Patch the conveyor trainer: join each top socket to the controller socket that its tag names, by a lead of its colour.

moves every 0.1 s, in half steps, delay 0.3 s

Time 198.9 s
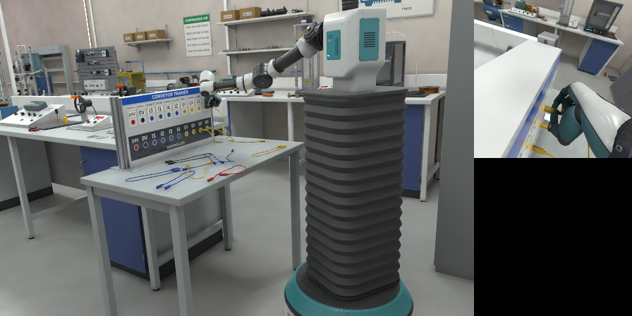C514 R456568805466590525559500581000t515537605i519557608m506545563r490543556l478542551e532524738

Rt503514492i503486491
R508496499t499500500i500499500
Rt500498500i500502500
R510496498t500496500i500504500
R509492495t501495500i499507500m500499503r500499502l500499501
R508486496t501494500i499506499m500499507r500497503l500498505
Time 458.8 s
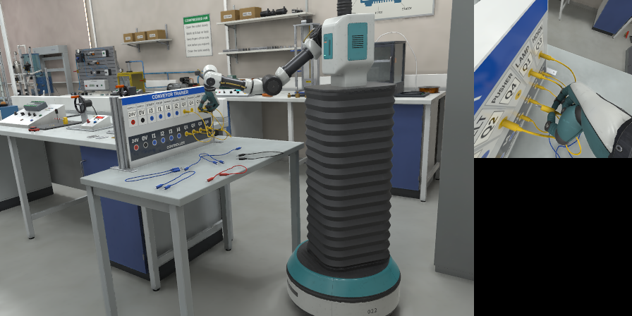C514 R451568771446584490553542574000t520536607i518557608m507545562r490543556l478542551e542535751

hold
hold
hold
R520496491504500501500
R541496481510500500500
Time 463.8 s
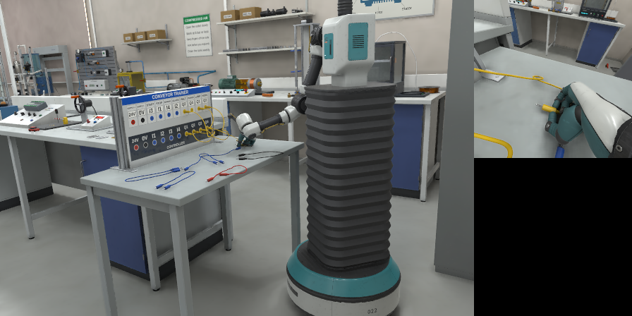C514 R499620782461588528558499581000t519537605i519559606m506544569r490540562l479540555e580562751

Rt501511495i502490495m500501498
Ri502490496m500501498r500501497l500501498
Rm500501498
Rm500501498r500501498
R500504497t500511495r500501498
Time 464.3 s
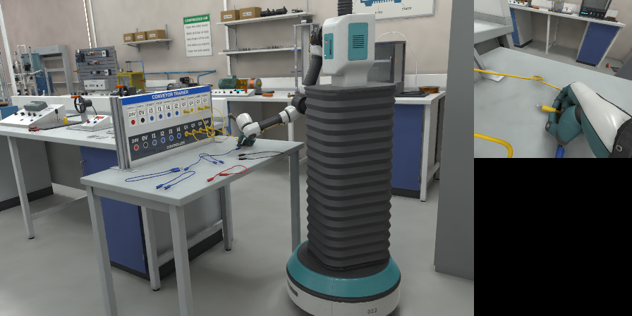C514 R499620782461587529558500581000t518536605i519558606m506544565r490541559l479541553e580562751

hold
hold
hold
hold
R500498497
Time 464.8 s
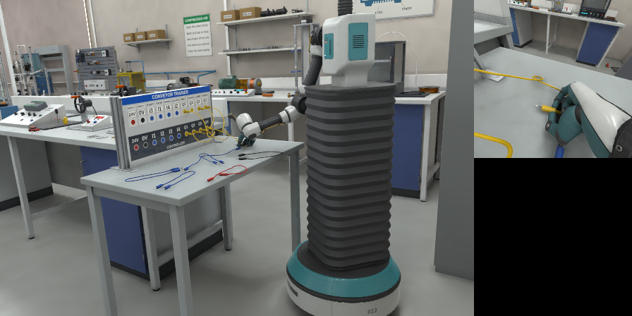C514 R499620782461587529558500581000t519537605i519558607m506545563r490542557l478541551e580562751

R500492497
R498480499
R496466499t501509495r500501499
R493456499501508506500t501506497i501494497m500500499l500501499
R490450497501518511500t500505498i500495498
R486442489501528518500
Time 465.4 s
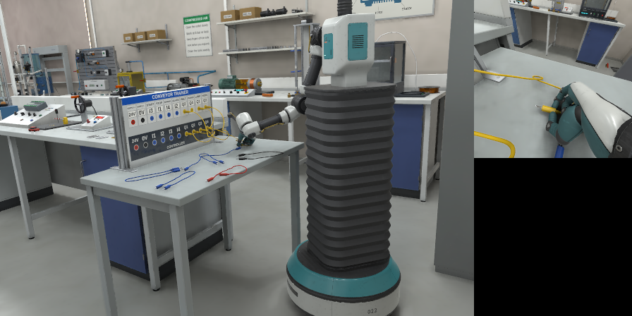C514 R498618782461588528558500581000t518537606i519558607m506545563r490542556l478541551e580562751

R481432479501534521500
R475424467497536523500
R473416457494534523500
R465410448488526521500
R458402443483518517500
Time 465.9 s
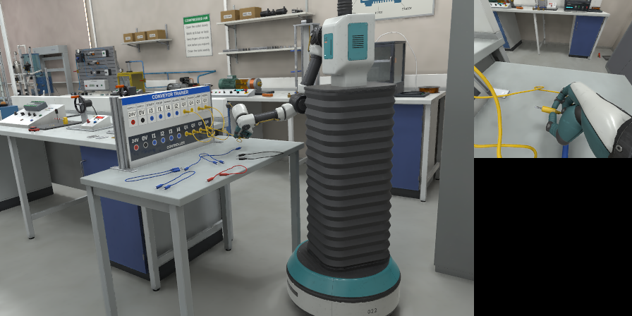C514 R495605780457583536572507569000t517536606i518558608m506545562r490543556l478542550e577561749

R447402445479500514500
R439406448477486510500
R429414461477472507500
R422422473478464505500
R419434492480460502500
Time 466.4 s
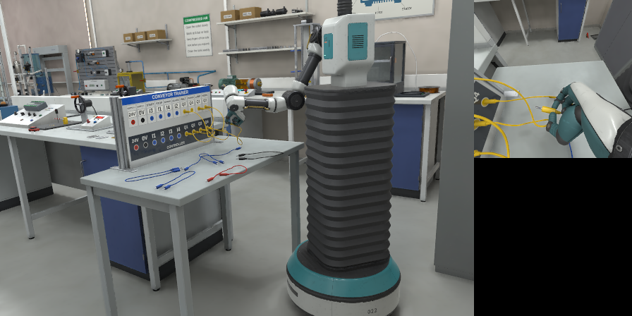C514 R484584768450580532578526557000t517536606i518558608m506545562r490543556l478542550e567555742

R418446509484460497500t501506497i501494497
R418466529487468494500t501505498i501495498
R421484544489476494500t501506497i501494497
R429494543488484496500t501507496i501493496
R441496532487488497500t501508496i501492496
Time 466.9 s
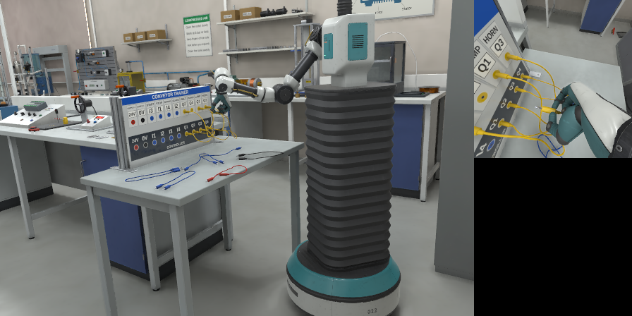C514 R465569764444583503559537571000t517536606i518558608m506545562r490543556l478542550e554547743

R465496515t502510495i502491495
Rt502511494i502490494
Rt501509495i502491495
Rt500505497i501494497
Rt500505498i501495498
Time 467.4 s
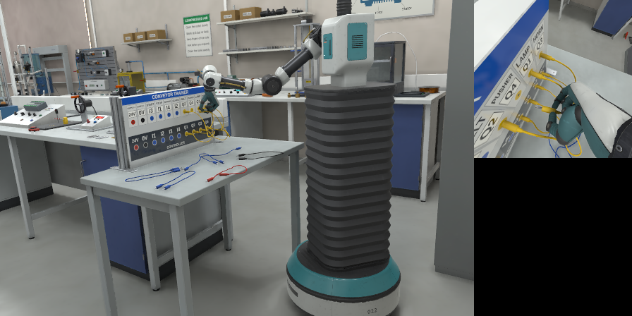C514 R451568771447584490553542574000t518537606i518558607m506545562r490543556l478542550e541535751

hold
hold
R503496500
hold
hold
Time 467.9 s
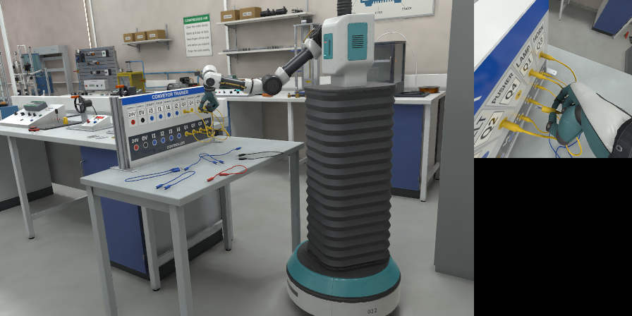C514 R451568771447584490553542574000t517536606i518558608m506545562r490543556l478542550e541535751

R523494490503504503500
R543494481506506502500
R569498466507510503500
R582502458507516503500t501506497i501494497
R589516453503524505500t501507496i501493496
R585528458503532505500t501508496i501492496
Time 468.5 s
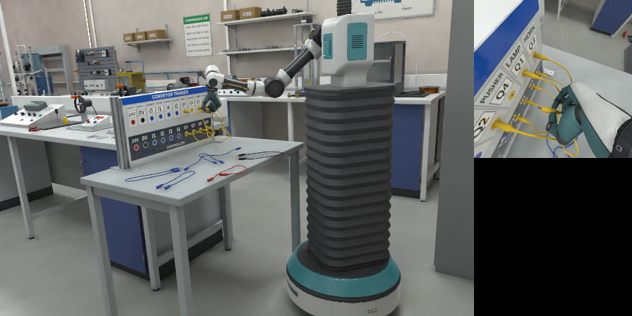C514 R456568769446584493554541574000t517536606i519558608m506545562r490543556l478542550e544538750

R584548470506536505500t502510495i502491495
R584564485512538502500t502511494i502490494
R583574505515534497500t501507497i501493497
R578576522519530492500t501505498i501495498
R571580537521520486500
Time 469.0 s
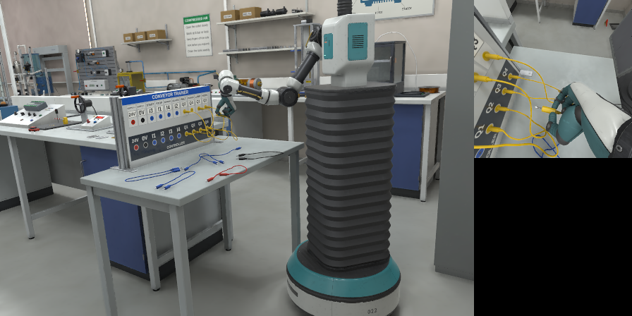C514 R475575761443581510568540561000t517537606i518558608m506545562r490543556l478542550e559550742

R562582545522508482500
R549580550521494481500
R538576551519482482500
R529568549515472481500
R522558543512468482500
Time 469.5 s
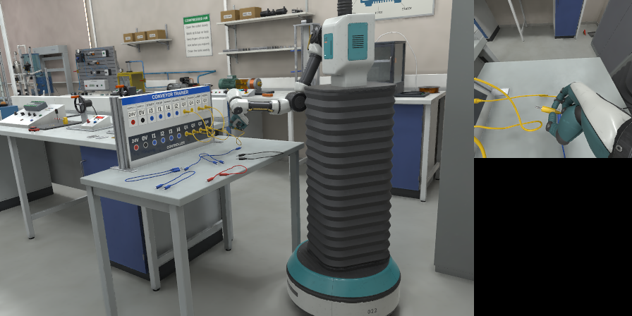C514 R492595769453582532580524554000t518536606i519558608m506545562r490543556l478542550e571557743

R518550535509466482500
R513544531508468483500
R510536523505472484500
R504526514503480490500
R503522505502488494500
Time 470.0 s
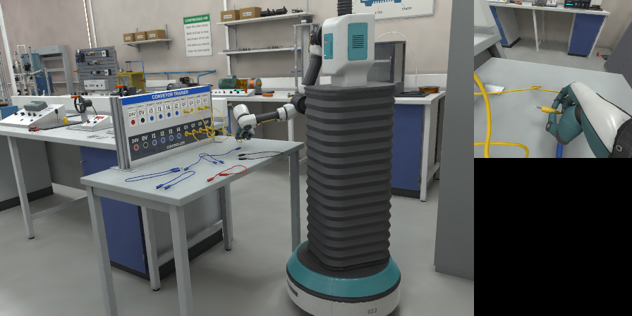C514 R498610780459585531568506574000t518536606i519558608m506545562r490543556l478542550e579561749

R503520503
R503518500
R501516498
R500512497
R500508497
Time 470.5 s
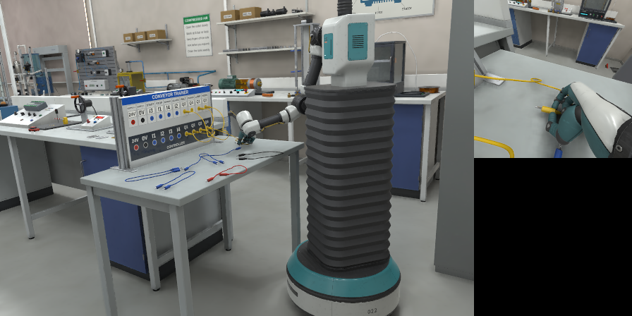C514 R499617783461587529558500581000t518536606i519558608m506545562r490543556l478542550e581562751

R501504498
Rt501506497i501494497
Rt501508496i501493496
Ri501492496
Rt501510495i502491495
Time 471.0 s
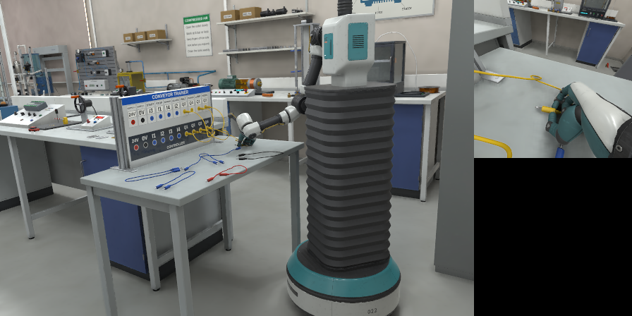C514 R499620783460587529558500581000t518536606i519558608m506545562r490543556l478542550e580562751

Rt501509496i502492496m500499501r500500501l500499501
Rt500503498i500497498m500499505r500500503
R501502498t500496501i499503500m500500508r500498508l501497505
R501504498t500493502i499505500m500499510r500498506l501498508
Rt500493502i499506501m500498505
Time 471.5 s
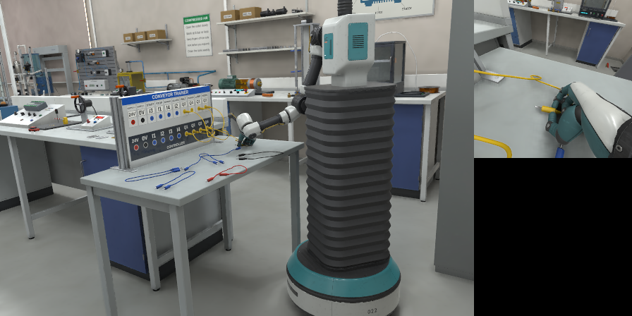C514 R499620783460587529558500581000t518537606i519558607m506545563r490543556l478542551e580562751

Rt499494501m500499504r500500504
Rt499495501i499503501r500500505
Ri499503501r500500505
Rt499497501r500500506
Rt499501500i500498500r500500501
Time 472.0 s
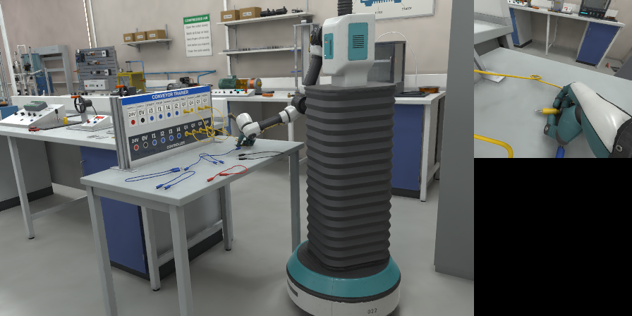C514 R498620783461587529558500581007t518531606i518563607m506543573r490540563l478539559e580562751

Rt500507497i501493497m500500498r500500498l501500498
Rt500512495i502488495m500500497
Rt501513494i502488494m500500497r500500497l501500497
Rt501509497i502492497m500500497r500500497
Rm500500497r500500497l500500498
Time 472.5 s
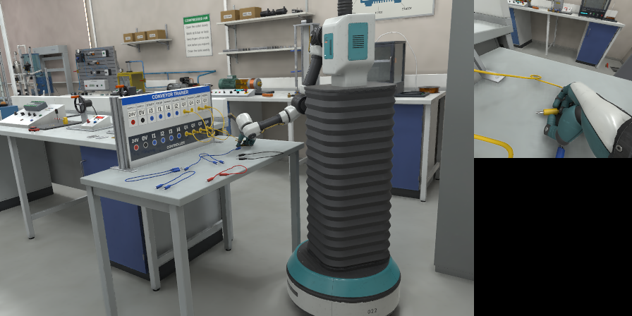C514 R499620783461587529558499581004t518533605i518560606m506543573r490540566l479539558e580562751

Rt501508497i502491497m500500497r500500497l500500498
R500504497t501509496i501490496m500500497r500500497l500500498
Rm500500497r500500497l500501498
hold
Rt500510495i501489495m500500497r500501497l500501498
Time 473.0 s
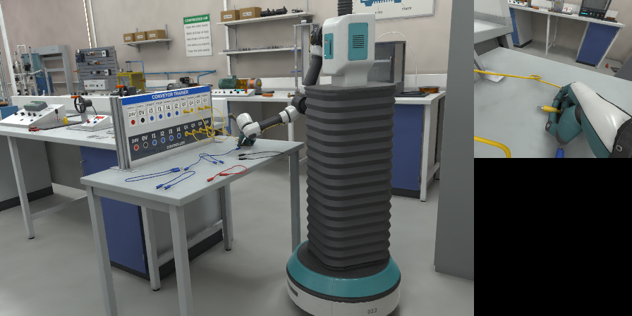C514 R499620783461588529558499581000t518537605i520558606m506543568r490539562l479540555e580562751

hold
hold
Rt501510495m500502499r500501498l500501499
R500500497
R500496497
R500486497
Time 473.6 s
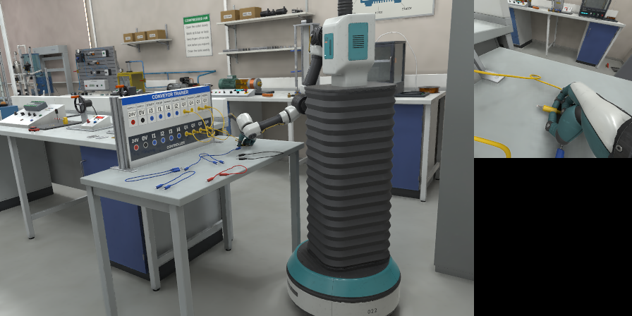C514 R499620783461587529558500581000t518537605i519558606m506543564r490540559l478541552e580562751

R497472497t501511494r500501499
R496460499500504503500t500507497i501492497
R491456498499512507500t500504498i501495498r500501499l500500499
R488450493499522514500r500501499
R483440486496532520500
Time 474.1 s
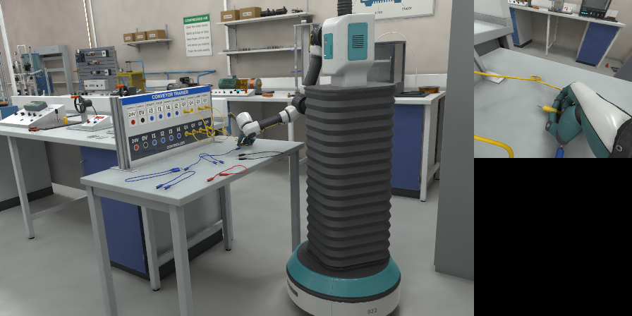C514 R498618783461588528558500581000t518537605i518558607m506545563r490541557l478542551e581562751

R480432476494536523500
R477426468490536522500
R473420457485532521500
R467410448481526521500
R458406443479512516500
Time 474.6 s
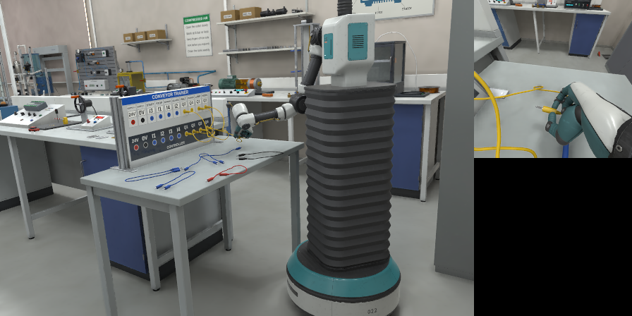C514 R495606781456583534572509569000t518536606i519558607m506545563r490543556l478542550e577561750

R447406445477494515500
R436410451478478511500
R427412459478468508500
R421420477482462503500
R412428498487460500500
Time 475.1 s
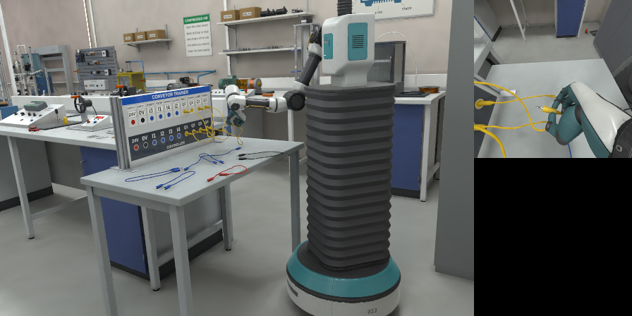C514 R486586769449581529578530554000t518536606i519558607m506545563r490543556l478542550e567556744

R410448520491462495500
R413472535493470492500
R422492540493478492500t500506497i501494497
R430498536491486495500t500507497i501493497
R450496524493492499500t500509496i501492496
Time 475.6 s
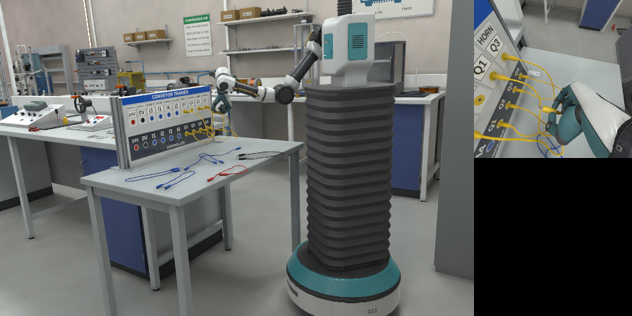C514 R466569764443582501560540570000t518536606i519558607m506545563r490543556l478542550e553546745

R476496511t501510495i502491495
Rt501511494i502490494
R504496498499500502500t500507497i501493497
Rt500505498i501495498
hold
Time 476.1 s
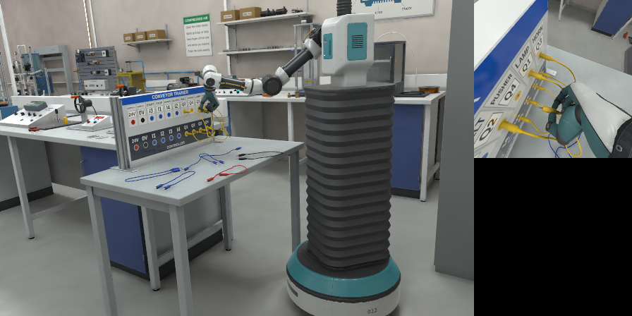C514 R451568771447584490553542574000t518536606i518557607m506545563r490543556l478542550e541535751

hold
R494494511503506503500
R485492521505510504500
R476492527
R474494526500504503500
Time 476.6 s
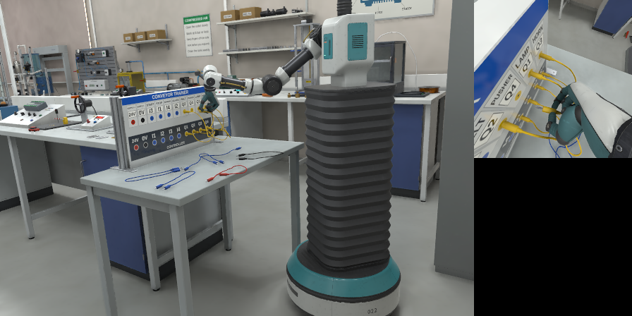C514 R451568771447584490553542574000t518536606i519558608m506545563r490543556l478542550e542535751

R476496520
R483496515
R492494507t501506497i501494497
R497494503
hold
